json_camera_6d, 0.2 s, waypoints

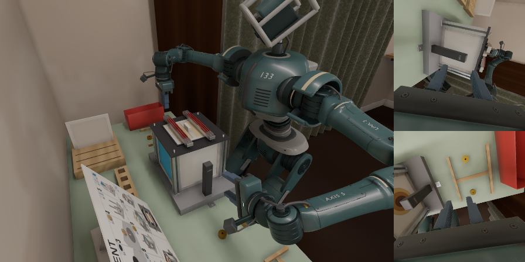R -150 -126 1045, -1 84 54, -43 -49 76, 30. L 88 153 632, -42 -16 89, -13 -96 -23, 50. Base. Camera 626, 0 -84 -54
{"right": {"position": [-0.150, -0.126, 1.045], "rotation": [-0.905, 0.224, -0.362, -0.426, -0.493, 0.759], "gripper": 0.030}, "left": {"position": [0.088, 0.153, 0.632], "rotation": [-0.898, 0.215, -0.384, -0.130, -0.963, -0.235], "gripper": 0.050}, "base": [0.000, 0.000, 0.000]}

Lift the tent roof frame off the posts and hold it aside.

{"right": {"position": [-0.147, -0.136, 1.006], "rotation": [-0.882, 0.250, -0.399, -0.471, -0.480, 0.740], "gripper": 0.030}, "left": {"position": [0.079, 0.118, 0.641], "rotation": [-0.889, 0.243, -0.389, -0.041, -0.887, -0.460], "gripper": 0.050}, "base": [-0.001, 0.000, 0.000]}
